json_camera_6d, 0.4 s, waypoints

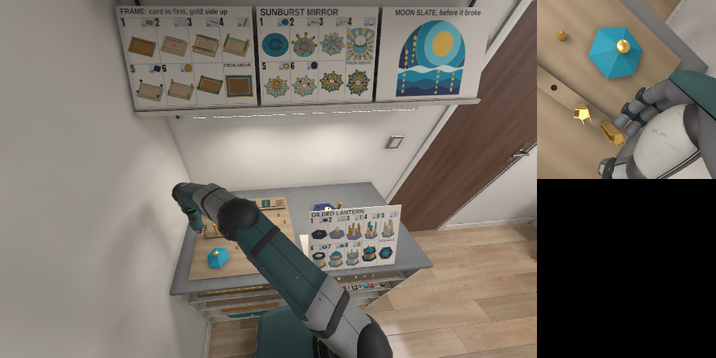R -308 195 853, -3 16 99, 0 99 -16, 36, tips 15 21 125, 24 72 125, 7 72 126. Base. Camera 1706, 0 -74 -68
{"arm": {"position": [-0.308, 0.195, 0.853], "rotation": [0.999, 0.004, 0.034, 0.002, 0.987, -0.159], "gripper": 0.036, "thumb": [0.015, 0.021, 0.125], "index": [0.024, 0.072, 0.125], "middle": [0.007, 0.072, 0.126]}, "base": [0.000, 0.000, 0.000]}

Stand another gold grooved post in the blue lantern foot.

{"arm": {"position": [-0.322, 0.197, 0.852], "rotation": [0.993, -0.058, 0.099, 0.073, 0.985, -0.156], "gripper": 0.036, "thumb": [0.015, 0.021, 0.124], "index": [0.024, 0.072, 0.125], "middle": [0.007, 0.072, 0.125]}, "base": [0.000, 0.000, 0.000]}
